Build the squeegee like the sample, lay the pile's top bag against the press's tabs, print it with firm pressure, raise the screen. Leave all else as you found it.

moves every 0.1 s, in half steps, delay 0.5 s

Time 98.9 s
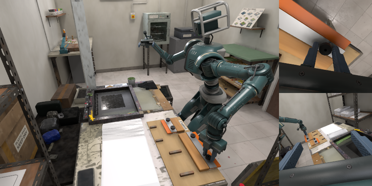C528 R510583620485507401401505515110e574629670 L578668397500600500580500440032e633575430

L500500502500382500500
L498500500500384500500
L498500500500384500500
L500500502500382500500
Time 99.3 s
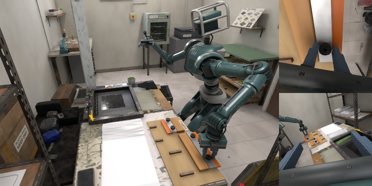C528 R510583620485507401401505515110e574629670 L578668396500600500597500524032e631572430

L500500500500382500500
L500502500500392500500
L500500500500432500500
hold
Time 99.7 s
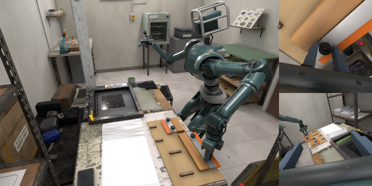C528 R510583620485507401401505515110e574629670 L578668397500600500542500591032e628570430

hold
hold
L500502500498500500500
L500502500498508500489
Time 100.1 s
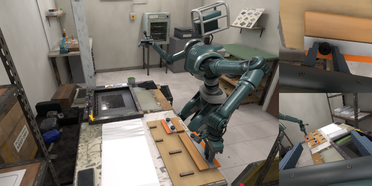C528 R510583620485507401401505515110e574629670 L578668396500600500481500598032e625567430

L500500500500550500500e512512499
L500498500502594500500
L500498500502614500500
L500498500500616500500
L500498500500616500493
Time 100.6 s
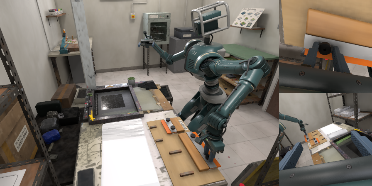C528 R510583620485507401401505515110e574629670 L578668396500600500482501598029e625567430

L500498500500618500504
L500498500500618500500e514518500
L502498500500618500500
L502498500500618500500
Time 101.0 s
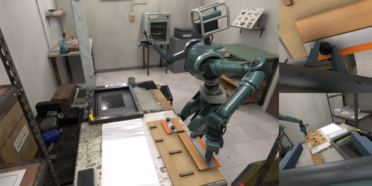C528 R510583620485507401401505515110e574629670 L578668397500600500557500582026e629570430

L500498500500618498500
L500498498500616498500
L500498498500618498500e510514501
L500498498500618498500
